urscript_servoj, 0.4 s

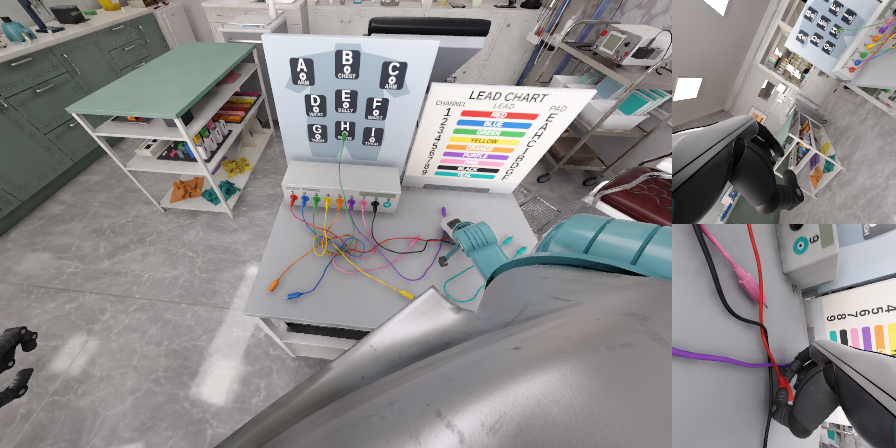R joints -25 17 33 110 -1 -53 -3, 250 -587 -1, -18 -50 -85, 93 -36 1, 0, tips 17 36 105, 19 58 106, 6 44 69. L joints -9 21 29 128 63 -61 -45, 429 339 182, 55 -6 -83, -71 50 -50, 13, tips 18 -27 107, 17 -67 108, 7 -43 74. Torso joints 349. Base. Head -33 52. Camera 117 -40 598, 51 -34 -79, -55 -84 0
servoj([-0.4341, 0.2999, 0.5780, 1.9239, -0.0190, -0.9186, -0.0461]) # right
rq_move(254) # right
set_thumb([0.017, 0.036, 0.105]) # right
set_index([0.019, 0.058, 0.106]) # right
set_middle([0.006, 0.044, 0.069]) # right
servoj([-0.1549, 0.3582, 0.5074, 2.2340, 1.1048, -1.0598, -0.7926]) # left
rq_move(222) # left
set_thumb([0.018, -0.027, 0.107]) # left
set_index([0.017, -0.067, 0.108]) # left
set_middle([0.007, -0.043, 0.074]) # left
set_torso([0.349])
set_base([0.000, 0.000, 0.0000])
set_head([-0.5809, 0.9079])

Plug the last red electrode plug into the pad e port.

servoj([-0.4326, 0.3065, 0.5775, 1.9371, -0.0122, -0.9447, -0.0493]) # right
rq_move(255) # right
set_thumb([0.020, 0.052, 0.096]) # right
set_index([0.022, 0.042, 0.097]) # right
set_middle([0.006, 0.044, 0.065]) # right
servoj([-0.1542, 0.3583, 0.5066, 2.2359, 1.1029, -1.0607, -0.7903]) # left
set_base([0.000, 0.000, 0.0001])
set_head([-0.5792, 0.9079])
